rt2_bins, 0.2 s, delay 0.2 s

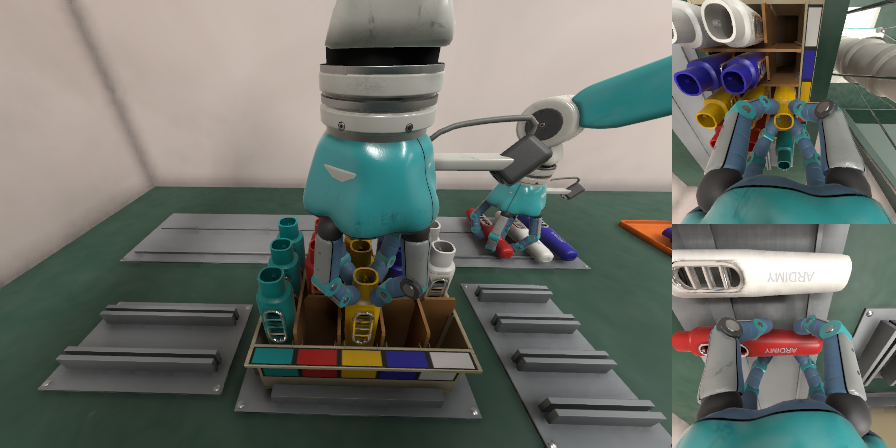R 531 -307 22, -1 1 -100, -69 72 1, 38, tips 0 -26 122, 23 0 122, 0 25 122, -27 0 122. L 309 -23 150, 3 -1 -100, -72 -69 -1, 16, tips 0 16 123, 16 0 123, 0 -13 123, -14 0 123. Base. Head 0 34. Camera 165 0 305, 83 0 -56, 0 -100 0

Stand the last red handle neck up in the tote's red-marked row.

0 125 136 145 131 121 135 211 128 128 128 128 128 128 128 128 128 128 128 128 128 128 127 128 128 128 212 128 131 129 131 128 128 128 125 128 124 128 128 128 128 128 128 128
